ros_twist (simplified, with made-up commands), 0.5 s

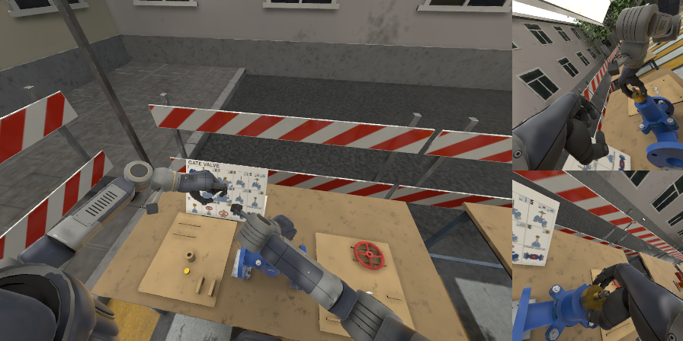R 429 -1 1020, -1 0 -100, 82 -57 0, 42, tips 16 18 125, 24 75 126, 6 74 126, -10 43 56, -22 42 51. L 479 202 1122, 17 -42 -89, -33 83 -45, 13, tips 18 -27 107, 17 -67 107, 6 -43 74, -10 -40 66, -22 -39 59. Base. Camera 114 15 1639, 70 12 -70, 17 -99 0

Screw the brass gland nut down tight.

right_twist: {linear: {x: 0.000, y: 0.000, z: -0.002}, angular: {x: 0.00, y: 0.00, z: 1.02}}
right_gripper: {position: 0.054}
right_thumb: {thumb_x: -0.006, thumb_y: -0.053, thumb_z: 0.008}
right_index: {index_x: 0.003, index_y: 0.034, index_z: 0.004}
right_middle: {middle_x: 0.001, middle_y: 0.036, middle_z: 0.006}
right_ring: {ring_x: 0.000, ring_y: -0.001, ring_z: 0.002}
right_little: {little_x: 0.000, little_y: -0.002, little_z: 0.003}
left_twist: {linear: {x: 0.000, y: 0.001, z: 0.000}, angular: {x: 0.00, y: 0.00, z: 0.00}}
left_gripper: {position: 0.013}
left_thumb: {thumb_x: 0.000, thumb_y: 0.000, thumb_z: 0.000}
left_index: {index_x: 0.000, index_y: 0.000, index_z: 0.000}
left_middle: {middle_x: 0.000, middle_y: 0.000, middle_z: 0.000}
left_ring: {ring_x: 0.000, ring_y: 0.000, ring_z: 0.000}
left_little: {little_x: 0.000, little_y: 0.000, little_z: 0.000}
cmd_vel: {linear: {x: 0.000, y: 0.000}, angular: {z: 0.000}}
